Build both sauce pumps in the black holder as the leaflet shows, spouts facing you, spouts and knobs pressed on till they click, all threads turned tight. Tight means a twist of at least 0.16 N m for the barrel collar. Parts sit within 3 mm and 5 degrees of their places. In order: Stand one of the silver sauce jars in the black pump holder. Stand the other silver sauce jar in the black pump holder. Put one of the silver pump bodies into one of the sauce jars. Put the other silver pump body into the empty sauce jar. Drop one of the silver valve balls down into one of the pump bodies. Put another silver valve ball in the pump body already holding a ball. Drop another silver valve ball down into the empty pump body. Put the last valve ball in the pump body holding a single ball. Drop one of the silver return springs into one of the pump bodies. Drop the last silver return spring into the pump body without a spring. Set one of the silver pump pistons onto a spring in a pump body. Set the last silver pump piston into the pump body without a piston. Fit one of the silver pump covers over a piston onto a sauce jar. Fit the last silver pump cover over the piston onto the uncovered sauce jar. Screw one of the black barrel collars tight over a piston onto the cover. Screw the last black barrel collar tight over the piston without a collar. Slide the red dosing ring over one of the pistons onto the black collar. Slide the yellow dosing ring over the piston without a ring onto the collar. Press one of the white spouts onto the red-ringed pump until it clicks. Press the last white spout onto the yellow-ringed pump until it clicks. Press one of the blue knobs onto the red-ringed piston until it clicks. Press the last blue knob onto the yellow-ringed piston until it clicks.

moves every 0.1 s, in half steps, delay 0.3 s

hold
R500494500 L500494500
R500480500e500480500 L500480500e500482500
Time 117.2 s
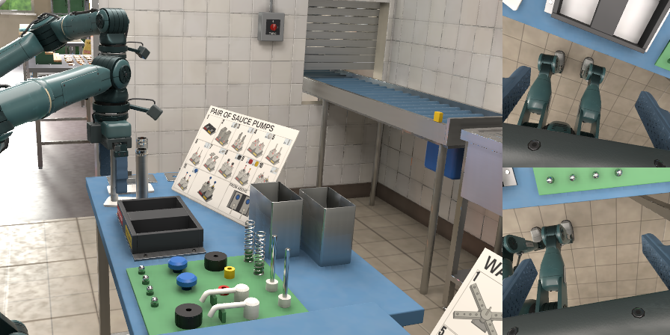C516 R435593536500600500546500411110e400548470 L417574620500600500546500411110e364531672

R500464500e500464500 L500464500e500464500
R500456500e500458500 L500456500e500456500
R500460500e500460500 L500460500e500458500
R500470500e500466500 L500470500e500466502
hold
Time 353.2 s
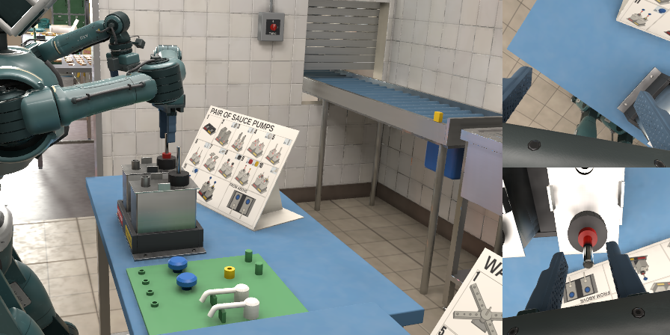C516 R448593642500600500450500587042e454544567 L410579706511599511570500429107e336554712

R570530425498480500500
R568542428500480500500
R566548430500480500500
R564552430500482500500
R562556430498482500500
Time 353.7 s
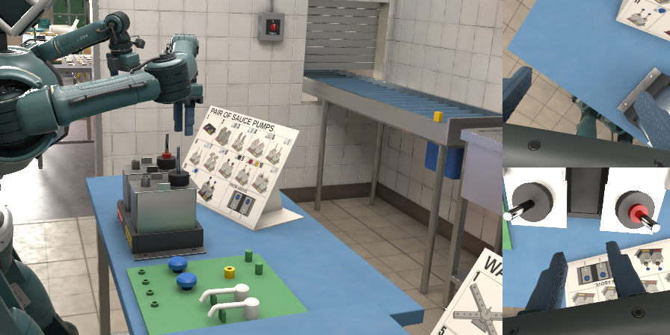C516 R462589627500600500438500579042e461543552 L410578706511599511570500429107e336554712

R560558430498482500500
R556560431500482500500
R552562427500482500500
R545562426500482500500
R539562424500482500500e497520440
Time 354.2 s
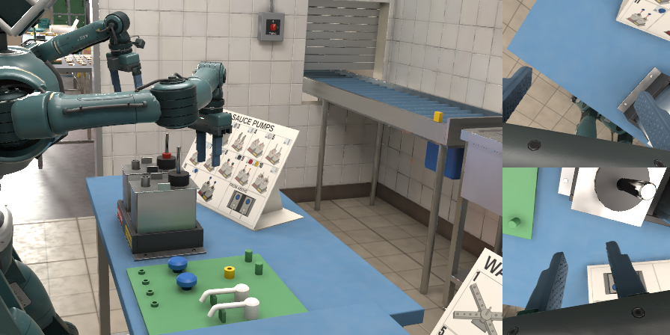C516 R479603608500600500425500566042e466552534 L410579706511599511570500429107e336554712

R535564421500482498500e494520436
R529564419500482498500
R520564416500484500500
R514562414500484500500
R507560417500484500500
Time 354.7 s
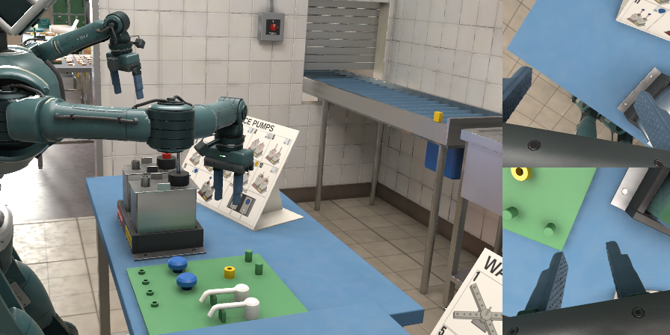C516 R491621587500600500414500552042e466559516 L410579706511599511570500429107e336554712

R499554424500486500500
R496542438500490500500
R496528458500492500500
R498512480
hold
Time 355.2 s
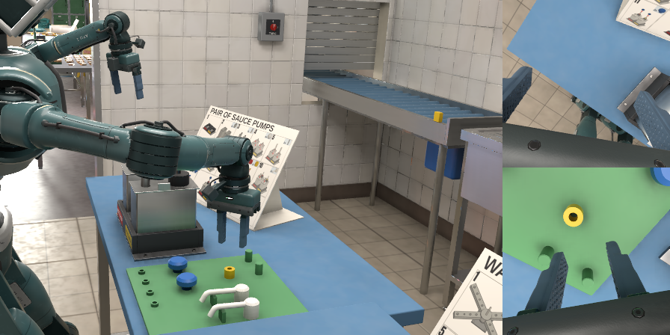C516 R494638565500600500408500538042e460566499 L410578706511599511570500429107e336554712

R500500500
hold
R500502500
R500514500
R498526500
R498530500
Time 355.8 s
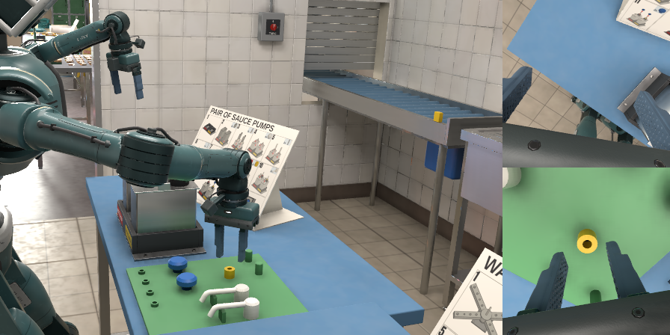C516 R494641559500600500406500535042e458567495 L410579706511599511570500429107e336554712

R500532500
R500530500
R500526500
R500516500
hold
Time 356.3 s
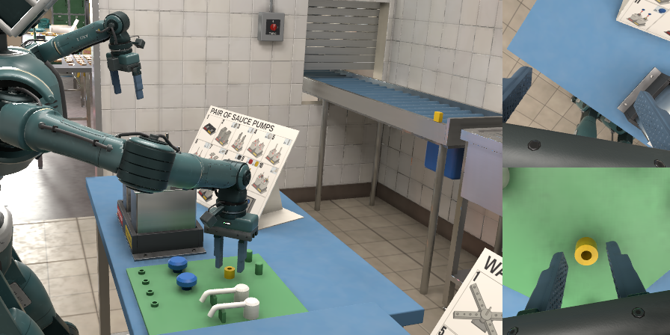C516 R494649559500600500406500535042e458570496 L410579706511599511570500429107e336554712

hold
R500498500500500500471
hold
hold
hold
hold
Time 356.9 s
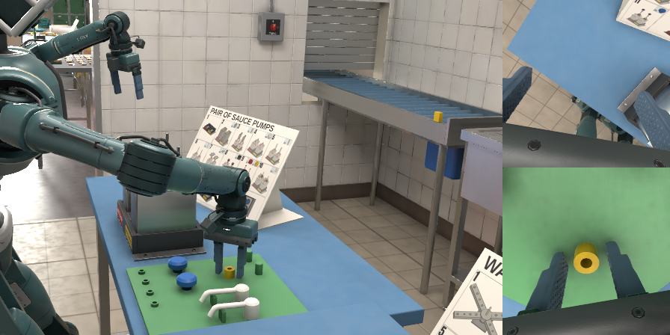C516 R494651559500600500406500535036e459572496 L410579706511599511570500429107e336554712

hold
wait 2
R500482500
R500462502500498500500
R499438514500490500500
R496424526500480500500e509464511
